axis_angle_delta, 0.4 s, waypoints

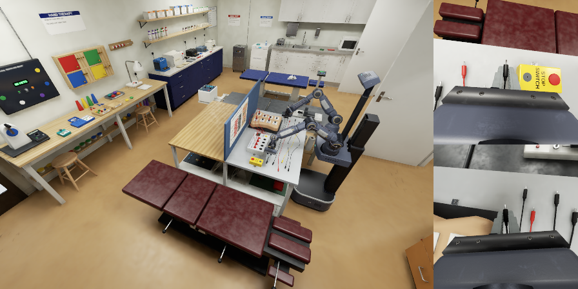R 563 -319 72, 19 -62 -76, -97 -25 -4, 11. L 577 545 71, 2 64 -76, 100 2 4, 11. Base. Camera 474 1802 1270, 34 -69 -64, -90 -43 -2

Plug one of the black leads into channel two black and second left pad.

right position: 4.8 0.9 12.8; rotation: 0.88 -0.18 -0.43 25.4; gripper: 0.0
left position: 3.6 -1.6 12.9; rotation: -0.86 -0.34 0.38 25.1; gripper: 0.0
base: 0.0 0.0 0.0
